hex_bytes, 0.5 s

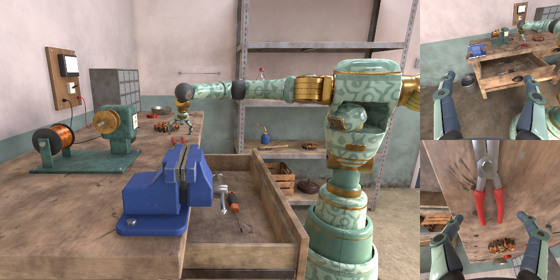R -118 231 936, -15 94 32, -97 -9 -21, 69, tips 0 -40 97, 0 40 97. L 522 10 512, -97 21 13, 17 17 97, 83, tips 0 50 96, 0 -49 97. Camera 1162, 0 27 96, 100 0 0

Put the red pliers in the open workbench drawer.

82B7F49CC8008008005BC80087C8028007627FD800800800800800800000800800800800800800
